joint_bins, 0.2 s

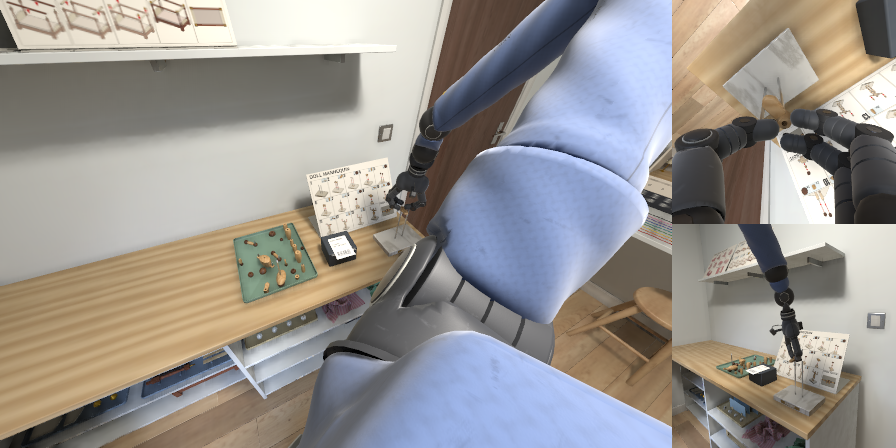R joints 18 135 -67 122 -28 7 81, 287 -839 191, 15 -15 -98, 94 32 10, 6, tips 0 -17 160, 15 16 161, -15 7 159. Torso joints 718. Base. Head -56 40. Camera 99 -80 723, 43 -63 -64, -83 -56 0

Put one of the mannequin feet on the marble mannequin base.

125 125 130 124 125 134 127 0 128 128 128 128 128 128 128 128 128 128 128 128 128 128 128
